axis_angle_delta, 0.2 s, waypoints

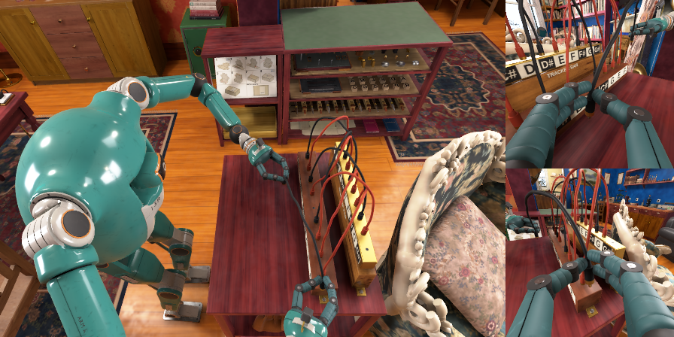R 613 -288 178, 46 87 -16, 89 -45 10, 2, tips 0 -12 145, 12 4 147, -12 10 146. L 536 87 120, 65 -75 -13, -76 -64 -10, 2, tips 0 12 145, 12 -5 147, -12 -10 146. Base. Camera 500 -535 888, -6 65 -76, 100 2 -6

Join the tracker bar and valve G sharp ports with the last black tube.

right position: 4.4 -1.8 2.4; rotation: 0.57 -0.02 -0.82 11.6; gripper: 0.0; thumb: 0.0 2.0 -1.1; index: 0.0 -1.7 -0.9; middle: 0.0 -1.7 -0.8
left position: 2.7 -3.6 0.9; rotation: -0.47 -0.06 0.88 13.6; gripper: 0.0; thumb: 0.0 -2.1 -1.1; index: 0.0 1.8 -0.9; middle: 0.0 1.5 -0.7
base: 0.0 0.0 0.0
